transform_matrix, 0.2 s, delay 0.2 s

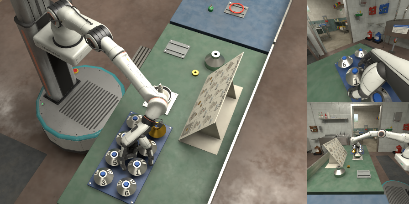R 813 -414 39, 45 -46 -77, -71 -71 1, 67, tips 21 6 177, 21 127 178, 8 62 106, -14 57 94, -30 56 84. Base. Camera 1323 -981 1671, -32 45 -83, 83 55 -2
matrix: 0.549 -0.707 0.446 0.813 -0.539 -0.707 -0.458 -0.414 0.639 0.011 -0.769 0.039; gripper: 0.067; thumb: 0.021 0.006 0.177; index: 0.021 0.127 0.178; middle: 0.008 0.062 0.106; ring: -0.014 0.057 0.094; little: -0.030 0.056 0.084
base: 0.000 0.000 0.000

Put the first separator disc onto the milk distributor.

matrix: 0.549 -0.707 0.446 0.814 -0.539 -0.707 -0.458 -0.414 0.639 0.011 -0.769 0.039; gripper: 0.059; thumb: 0.021 0.011 0.177; index: 0.021 0.122 0.178; middle: 0.008 0.062 0.105
